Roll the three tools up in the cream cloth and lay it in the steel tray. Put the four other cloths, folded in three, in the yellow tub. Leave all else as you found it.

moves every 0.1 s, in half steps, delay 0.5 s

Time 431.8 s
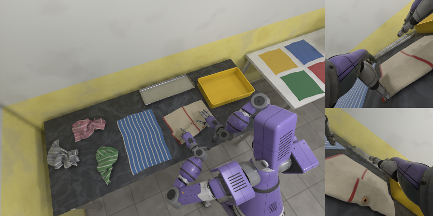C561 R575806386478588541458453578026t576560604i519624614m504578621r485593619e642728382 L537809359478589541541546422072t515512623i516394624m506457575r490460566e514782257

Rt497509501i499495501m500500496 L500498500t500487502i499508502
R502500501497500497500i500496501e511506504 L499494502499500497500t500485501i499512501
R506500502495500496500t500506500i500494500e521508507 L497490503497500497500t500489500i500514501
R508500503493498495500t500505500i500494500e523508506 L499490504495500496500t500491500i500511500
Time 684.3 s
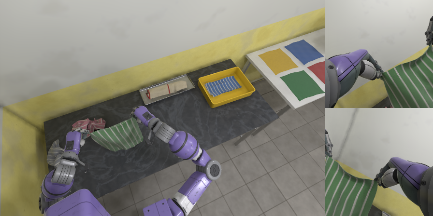C561 R457706349445576534456438565000t514553620i522552626m503548626r488547622e550726287 L401706326507577563514562423000t514453623i522447626m504454625r488453621e360743254

hold
hold
hold
hold
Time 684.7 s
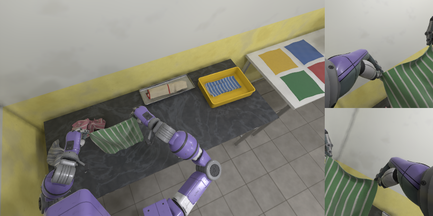C561 R457706349445576534456438565000t514553620i522552626m503548626r488547622e550726287 L401706326507577563514562423000t514453623i522447626m504454625r488453621e360743254

hold
hold
hold
hold
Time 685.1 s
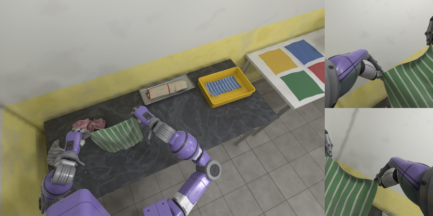C561 R457706349445576534456438565000t514553620i522552626m503548626r488547622e550726287 L401706326507577563514562423000t514453623i522447626m504454625r488453621e360743254

hold
hold
hold
hold
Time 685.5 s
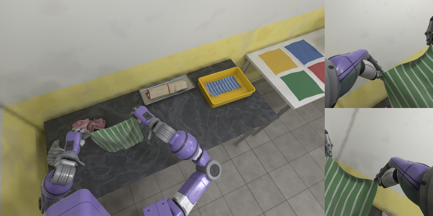C561 R457706349445576534456438565000t514553620i522552626m503548626r488547622e550726287 L401706326507577563514562423000t514453623i522447626m504454625r488453621e360743254

hold
hold
hold
hold
